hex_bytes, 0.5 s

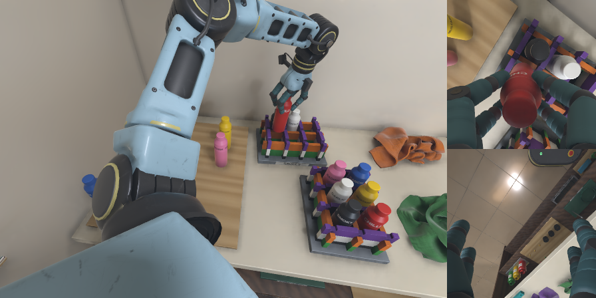R 421 292 -181, 0 100 0, -47 0 88, 112, tips 19 -66 131, 19 66 131, -19 66 131, -19 -66 131. L 196 361 561, -10 98 17, 90 2 43, 23, tips 19 19 130, 19 -20 130, -19 -21 131, -19 21 131. Base. Head 62 45. Camera 1455, 0 71 71, 100 0 0

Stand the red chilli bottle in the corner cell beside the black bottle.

8008008008008008000008008008008008008008008008008008008007C87E584880479487BEDA7FF81980E80080C7FA800800800800800800800800800800800
